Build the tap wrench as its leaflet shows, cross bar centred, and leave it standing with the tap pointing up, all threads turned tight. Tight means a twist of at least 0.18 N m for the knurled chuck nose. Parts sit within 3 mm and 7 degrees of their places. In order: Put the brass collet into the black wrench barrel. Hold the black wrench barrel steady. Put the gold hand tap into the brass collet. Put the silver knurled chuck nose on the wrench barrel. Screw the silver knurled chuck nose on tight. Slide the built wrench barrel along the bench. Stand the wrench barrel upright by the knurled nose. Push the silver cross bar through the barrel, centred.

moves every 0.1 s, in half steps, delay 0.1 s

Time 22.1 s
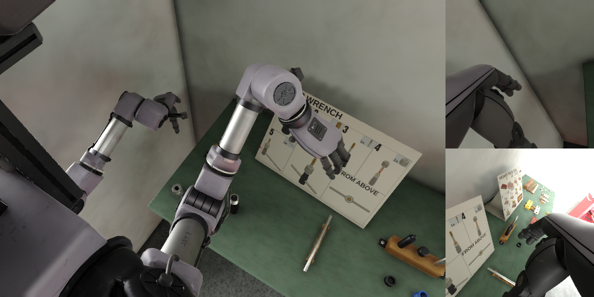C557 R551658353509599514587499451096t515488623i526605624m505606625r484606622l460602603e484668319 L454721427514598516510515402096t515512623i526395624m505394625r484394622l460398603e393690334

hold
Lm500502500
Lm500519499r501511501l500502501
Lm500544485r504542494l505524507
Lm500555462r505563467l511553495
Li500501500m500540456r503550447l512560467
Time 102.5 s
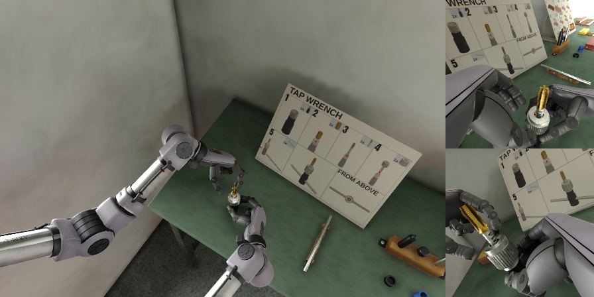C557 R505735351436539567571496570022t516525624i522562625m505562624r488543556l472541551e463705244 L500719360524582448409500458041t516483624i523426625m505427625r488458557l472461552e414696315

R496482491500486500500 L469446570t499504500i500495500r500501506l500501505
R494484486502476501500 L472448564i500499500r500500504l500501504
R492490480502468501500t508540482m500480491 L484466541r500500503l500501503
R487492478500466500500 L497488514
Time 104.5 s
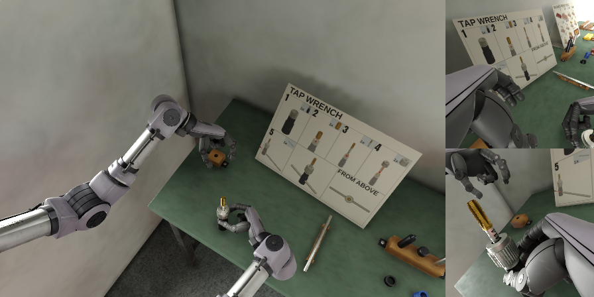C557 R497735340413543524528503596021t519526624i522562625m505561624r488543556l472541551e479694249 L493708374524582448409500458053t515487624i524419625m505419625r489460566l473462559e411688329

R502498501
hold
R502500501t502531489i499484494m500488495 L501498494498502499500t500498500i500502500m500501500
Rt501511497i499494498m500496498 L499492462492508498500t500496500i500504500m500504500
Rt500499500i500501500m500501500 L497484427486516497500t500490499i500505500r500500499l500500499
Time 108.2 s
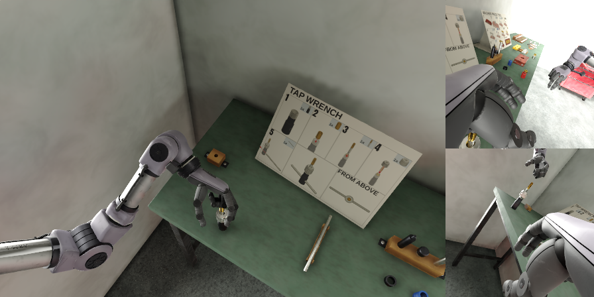C557 R561735242483594530455466582048t515516624i523578625m505578625r489540566l473537559e508688184 L491696323504558419400500495044t515483624i523424625m505424625r489460566l473462559e413700307

hold
hold
L502498501
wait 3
B501499503
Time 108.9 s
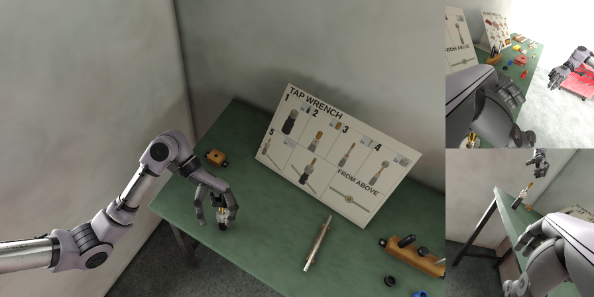C557 R561735242483594530455466583048t515516624i523578625m505578625r489540566l473537559e508688184 L492696323504558419400500495044t515483624i523424625m505424625r489460566l473462559e413700308

B504495514
B508489528
R504498502501498498500 B512483543
B516478554
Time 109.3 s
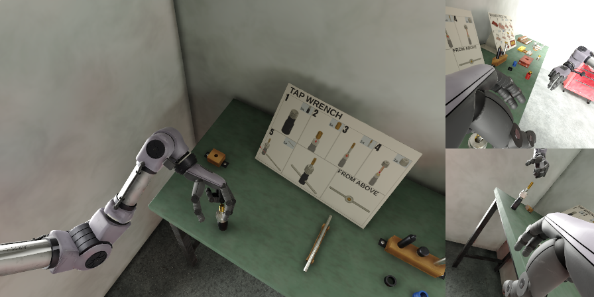C557 R564735250481594529450466580048t515516624i523578625m505578625r489540566l473537559e513688189 L490696328509558419401500489044t515483624i523424625m505424625r489460566l473462559e413700308

R502500501500500500500 B519474564
B521472571
B522472574
B522472575
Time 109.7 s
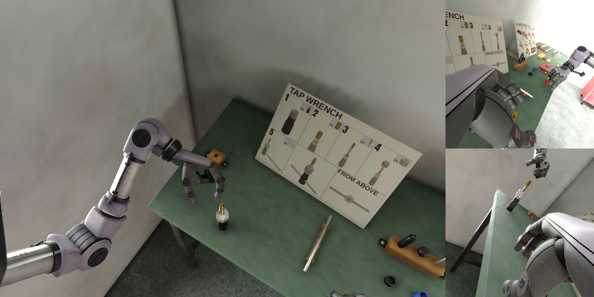C557 R571735281476594525436466568048t515516624i523578625m505578625r489540566l473537559e531688209 L484696342524558422405500470044t515483624i523424625m505424625r489460566l473462559e412700308

B521473571
B518475563
B515479553
B511484540
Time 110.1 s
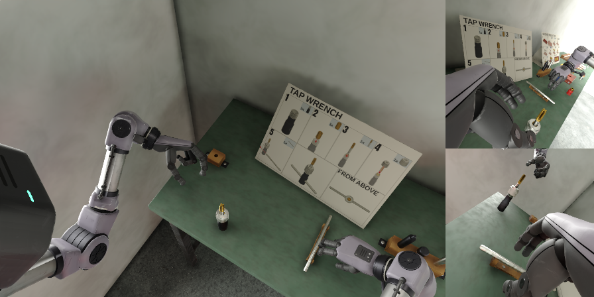C557 R572735314472594519423466554048t515516624i523578625m505578625r489540566l473537559e548688236 L474696356540558429413500451044t515483624i523424625m505424625r489460566l473462559e410700308

B507490526
B503496512
hold
hold
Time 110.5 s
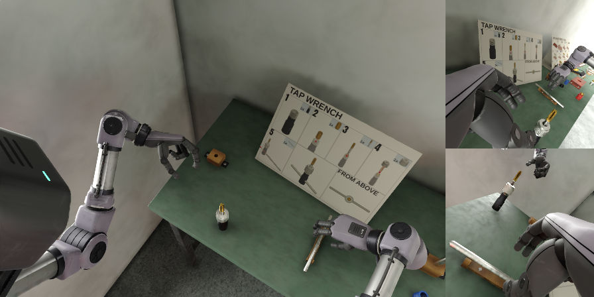C557 R571735324471594517420466549048t515516624i523578625m505578625r489540566l473537559e553688248 L470696360544558432416500446044t515483624i523424625m505424625r489460566l473462559e409700307

hold
hold
hold
hold
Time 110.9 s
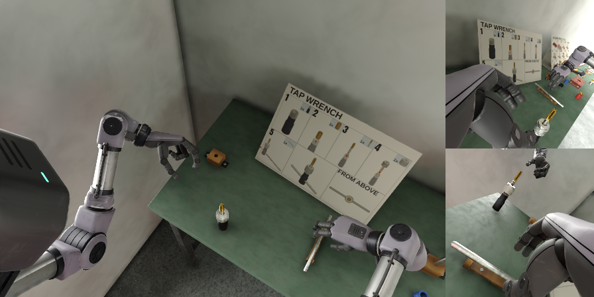C557 R571735324471594517420466549048t515516624i523578625m505578625r489540566l473537559e553688248 L470696360544558432416500446044t515483624i523424625m505424625r489460566l473462559e409700307

R496518500t500501500i500499500m500498500
R492534503500502500500t500505500i500495500m500495500
R491538504m500495500
R492534503t500504500i500495500m500495500
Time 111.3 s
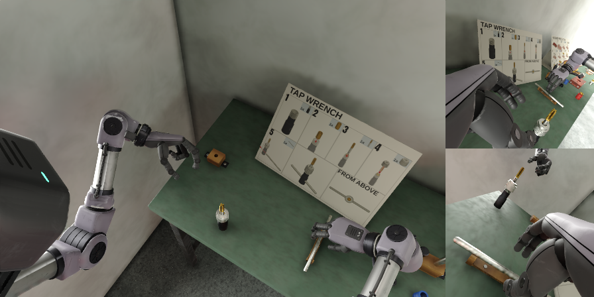C557 R569740324471594518420466550042t515518624i523575625m505575625r489540566l473537559e552689248 L470696360544558432416500446044t515483624i523424625m505424625r489460566l473462559e409700307

R495526502t500504500i500495500m500495500
R496522503i500495500m500495500
R496512503t500504500i500495500m500495500
R499504502t500504500i500495500m500495500
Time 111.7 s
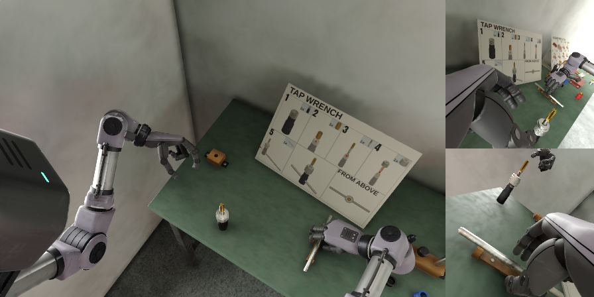C557 R568745324471594518420466550031t515522624i522569625m505568625r489540566l473537559e550690251 L470696359544558432416500446044t515483624i523424625m505424625r489460566l473462559e409700307

Rt500504500i500495500m500495500
Rt500504500i500495500m500495500
Rt500504500i500495500m500495500
Rt500504500i500495500m500495500
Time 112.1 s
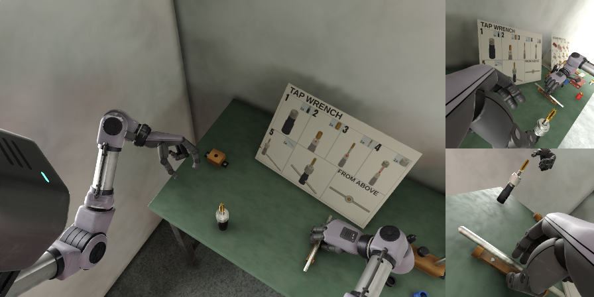C557 R568746325471594518420466550021t515527624i522563625m505562625r489540566l473537559e549690251 L470696360544558432416500446044t515483624i523424625m505424625r489460566l473462559e409700307

Rt500505500i500495500m500495500
Rt500505500i500495500m500495500
Rt500505500i499495500m500494500
Rt500505500i499494500m500494500
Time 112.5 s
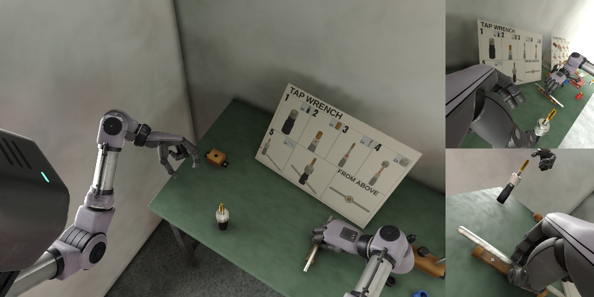C557 R568745325471594518420466550009t515533624i521557626m505556626r489540566l473537559e549690251 L470696360544558432416500446044t515483624i523424625m505424625r489460566l473462559e409700307

Rt500501500m500498499
Rt500507498i500497498m500497497r500500499
Rt501513496i500495497m500494496r500500497l500500498
Rt502517494i499493496m500492496
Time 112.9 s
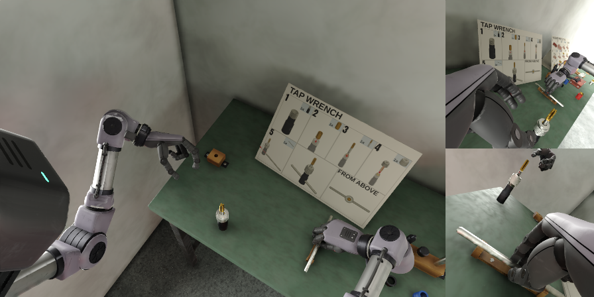C557 R568746325471594518420466550006t515534625i521555626m505555625r489540565l473537559e549690251 L470696360544558432416500446044t515483624i523424625m505424625r489460566l473462559e409700307

R500500500r500500497l500500497
Ri499492497m500491496r500500497
R500494500l500500498
R500472500r500500497l500500498
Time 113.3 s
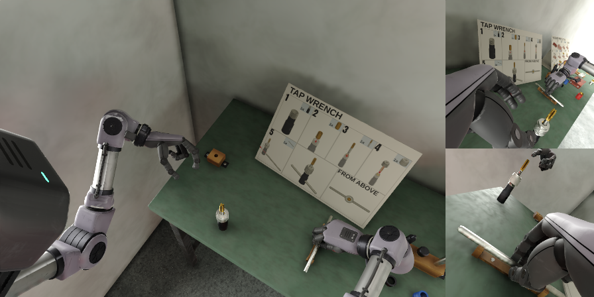C557 R568746325471594518420466550005t515535624i521555625m505555625r489540562l473537556e549690251 L470696360544558432416500446044t515483624i523424625m505424625r489460566l473462559e409700307

R498452504500502500500
R478452516500508500500r500501497l500501498
R452464532500514500500
R428480544502520501500
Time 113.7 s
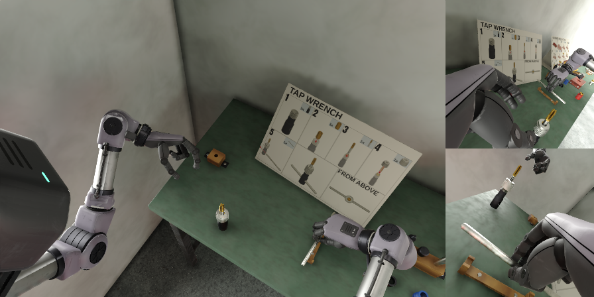C557 R565737327472594519422466553005t516535624i521555625m505554625r488541558l473538554e551691246 L470696360544558432416500446044t515483624i523424625m505424625r489460566l473462559e409700307

R418494552502526501500m500493497r500501499l500501498
R414500555502528501500
R413500557502528501500
R416500556500526500500t501515495r500501499l500501499
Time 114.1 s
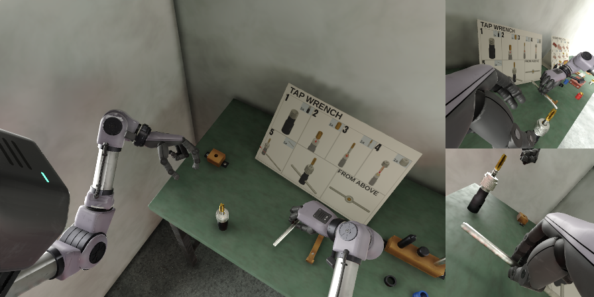C557 R548736338476594524433466566005t516535624i521555625m505554625r488542557l473539552e543699241 L470696359544558432416500446044t515483624i523424625m505424625r489460566l473462559e409700307

R416500556500526500500
R417502554502526501500
R421504550502524501500
R438512538500518500500
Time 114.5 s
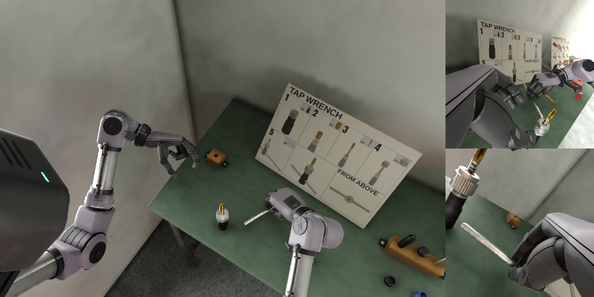C557 R530736350480594528447465577005t516535624i521555625m505554625r488543556l472540551e526710245 L470696360544558432416500446044t515483624i523424625m505424625r489460566l473462559e409700307

R455520527500514500500
R477530511
R491536500
R498524499501500498500
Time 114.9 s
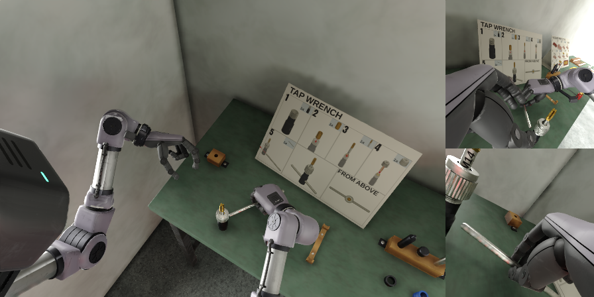C557 R522741354482594530454466582005t516535624i521555625m505554625r488543556l472540551e513714248 L470696360544558432416500446044t515483624i523424625m505424625r489460566l473462559e409700307

R500508500
hold
hold
hold
hold
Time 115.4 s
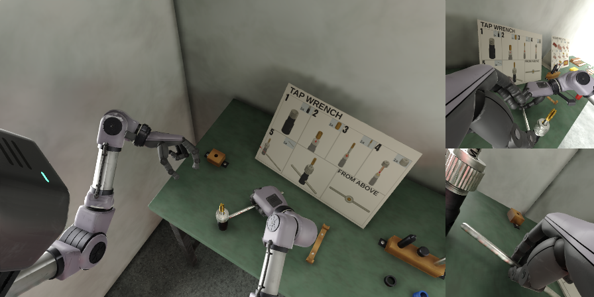C557 R522743354483594530453466581005t516535624i521555625m505554625r488543556l472540551e512715248 L470696360544558432416500446044t515483624i523424625m505424625r489460566l473462559e409700307

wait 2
R499498497
hold
R500500500
hold
R502500496500504500500
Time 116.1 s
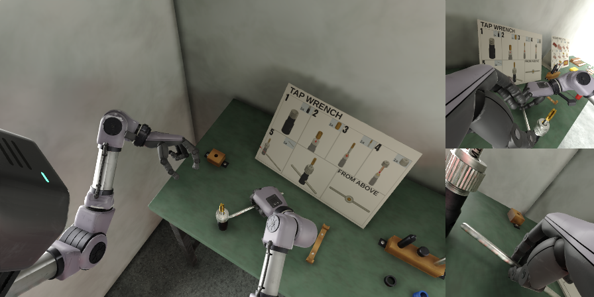C557 R522743354483594530453466582005t516535624i521555625m505554625r488543556l472540551e512715248 L470696359544558432416500446044t515483624i523424625m505424625r489460566l473462559e409700307

R504500484501510498500
R504502475502516496500
R505502473503518495500
R503502481502514496500
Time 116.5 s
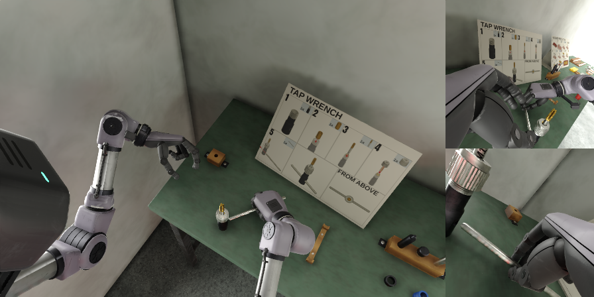C557 R523744351487594532460466585005t516535624i521555625m505554625r488543556l472540551e510716243 L470696359544558432416500446044t515483624i523424625m505424625r489460566l473462559e409700307

R502500492
hold
hold
hold
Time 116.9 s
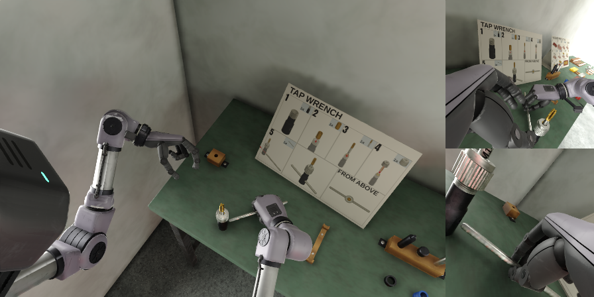C557 R523744349490594533463466586005t516535624i521555625m505554625r488543556l472540551e508717239 L470696360544558432416500446044t515483624i523424625m505424625r489460566l473462559e409700307

R498498504500496500500t500516494
R497498510501490498500
R495498513501488498500
R496500512500488500500
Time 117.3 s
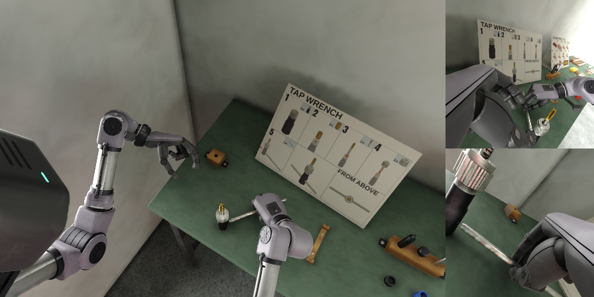C557 R523744350489594533459466584005t515535624i521555625m505554626r488543556l472540551e509717241 L470696360544558432416500446044t515483624i523424625m505424625r489460566l473462559e409700307

hold
hold
R500498500
hold
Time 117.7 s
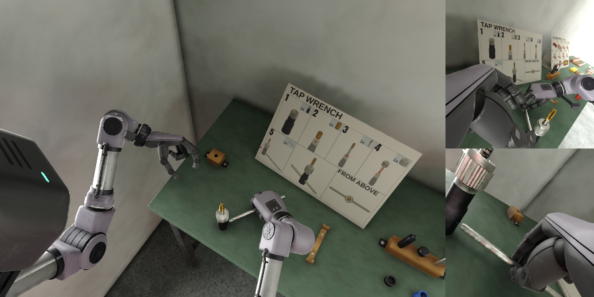C557 R522744351488594532456466583005t515535624i521555625m505554626r488543556l472540551e510716243 L470696359544558432416500446044t515483624i523424625m505424625r489460566l473462559e409700307

R499498502
R495500502
R492500503
R487498500
R487498495
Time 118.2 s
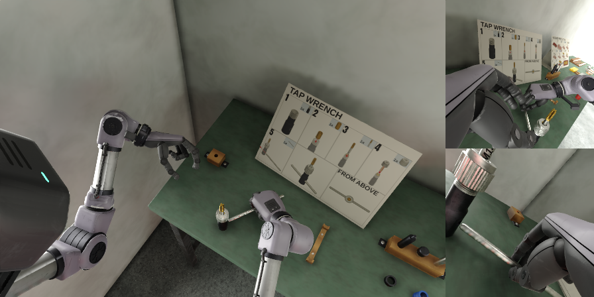C557 R521744352487594532456466583005t515535624i521555625m505554626r488543556l472540551e509716244 L470696360544558432416500446044t515483624i523424625m505424625r489460566l473462559e409700307

R486500493
R486500493
R489498495
hold
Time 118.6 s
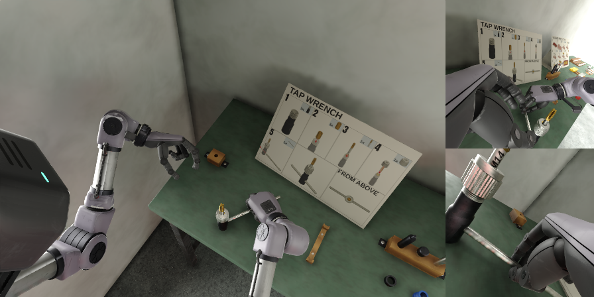C557 R518744350487594532456466583005t515535624i521555625m505554626r488543556l472540551e506717243 L470696359544558432416500446044t515483624i523424625m505424625r489460566l473462559e409700307

hold
R502500501
Rt502515495m500492496
R496500498
R489500495
